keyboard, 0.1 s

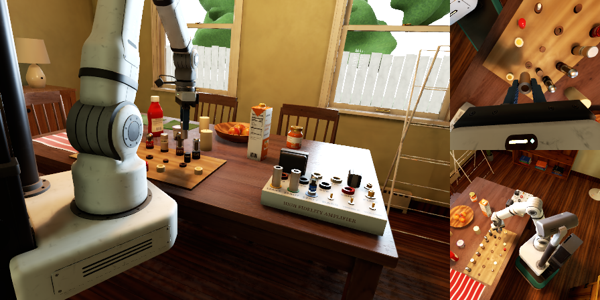R -130 228 916, -1 100 0, -36 -1 93, 26. Base. Camera 400, 2 32 95, 100 -6 0

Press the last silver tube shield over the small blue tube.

> d20 r4 s12 x26
